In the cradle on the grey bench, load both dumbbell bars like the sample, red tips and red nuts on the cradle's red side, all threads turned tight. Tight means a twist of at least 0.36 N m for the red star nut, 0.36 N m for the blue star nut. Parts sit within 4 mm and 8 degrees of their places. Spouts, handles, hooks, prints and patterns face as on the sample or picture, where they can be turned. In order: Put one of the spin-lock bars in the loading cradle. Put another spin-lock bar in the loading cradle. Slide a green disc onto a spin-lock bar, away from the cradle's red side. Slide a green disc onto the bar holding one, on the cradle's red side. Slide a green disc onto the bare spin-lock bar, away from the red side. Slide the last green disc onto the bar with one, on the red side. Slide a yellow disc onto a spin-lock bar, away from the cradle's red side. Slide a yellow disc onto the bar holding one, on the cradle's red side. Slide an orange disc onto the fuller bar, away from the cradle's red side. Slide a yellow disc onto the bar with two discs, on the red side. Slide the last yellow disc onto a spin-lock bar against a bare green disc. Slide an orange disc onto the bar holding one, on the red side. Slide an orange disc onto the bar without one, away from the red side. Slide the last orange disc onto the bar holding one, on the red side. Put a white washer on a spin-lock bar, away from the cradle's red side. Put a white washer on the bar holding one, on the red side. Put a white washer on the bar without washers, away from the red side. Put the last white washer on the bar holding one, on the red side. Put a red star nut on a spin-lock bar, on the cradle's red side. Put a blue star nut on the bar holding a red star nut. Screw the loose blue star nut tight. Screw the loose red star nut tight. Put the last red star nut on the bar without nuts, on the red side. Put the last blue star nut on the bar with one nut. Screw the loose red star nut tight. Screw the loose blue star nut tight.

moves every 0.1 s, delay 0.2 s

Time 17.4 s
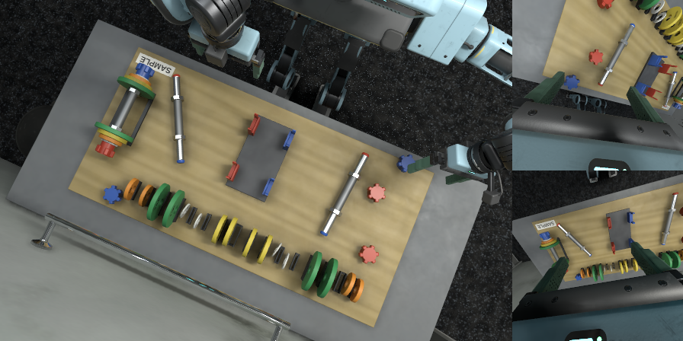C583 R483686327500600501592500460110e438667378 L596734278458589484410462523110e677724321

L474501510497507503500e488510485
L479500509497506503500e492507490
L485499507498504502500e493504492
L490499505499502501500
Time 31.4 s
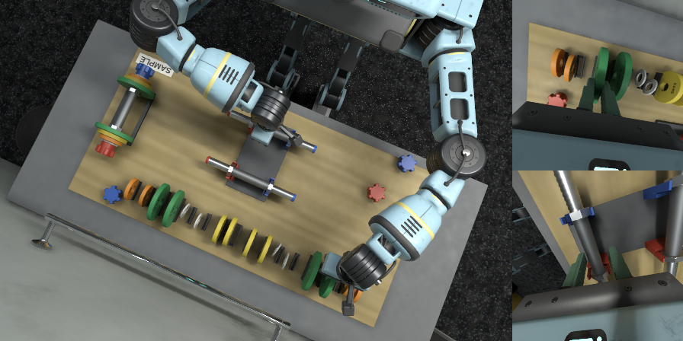C583 R501762308499600498449498414033e440692355 L547754215489596476408500540013e607707283

R454494473495527500500 L511474533499501501500e533485506
R454494474494527500500 L505479537498501501500e530488507
R455493474494527500500 L498485540498500501500e521489506
R455494475495526500500 L490497540498500501500
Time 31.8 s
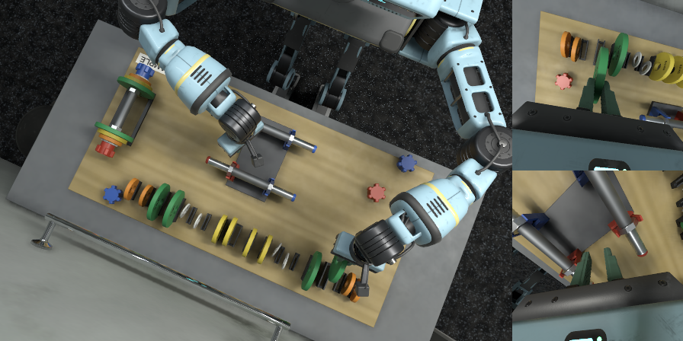C583 R481759297497600492419493442023e434692360 L551744229488596474408500540013e622701286

R454494474494526499500 L483506537
R455494474493526499500 L478512534499500501500
R455494474493526498500 L476515532499500501500
R455494474493526498500 L475516531e486501497
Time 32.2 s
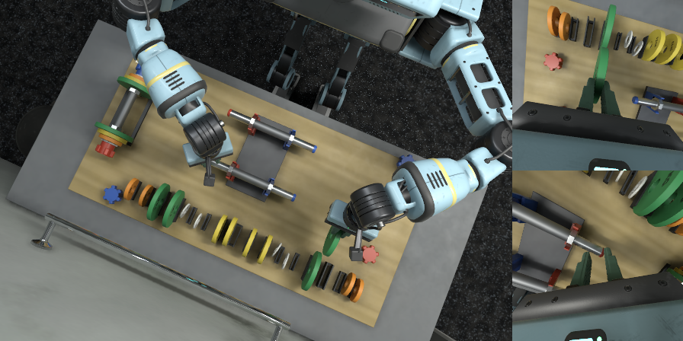C583 R461757285494599485403491479023e432694362 L545746245488595472408500540013e624700286

R454494474493526498500 L475516531499500501500e485501497
R456494475493525497500 L477515529498500501500e484502497
R458494476493524496500 L479515527e483503497
R467498480494519497500 L483512521e485502498
